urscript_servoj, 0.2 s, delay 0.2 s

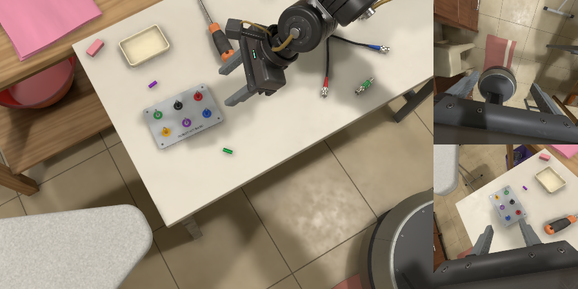R joints -6 104 10 101 -62 -5 125, 497 -652 951, 54 -20 -81, -34 -94 0, 55. L joints 133 -9 -132 87 -42 44 -171, 527 -3 947, 0 0 -100, 0 -100 0, 110. Torso joints 593. Camera 674 -353 1671, -13 -28 -95, -87 49 -2
servoj([-0.1060, 1.8214, 0.1763, 1.7592, -1.0770, -0.0953, 2.1871]) # right
rq_move(127) # right
servoj([2.3136, -0.1515, -2.3100, 1.5197, -0.7251, 0.7723, -2.9834]) # left
rq_move(0) # left
set_torso([0.593])

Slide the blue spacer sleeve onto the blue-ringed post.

servoj([-0.0669, 1.8259, 0.1712, 1.7706, -1.1138, -0.0839, 2.1971]) # right
servoj([2.3145, -0.1509, -2.3094, 1.5215, -0.7251, 0.7709, -2.9828]) # left
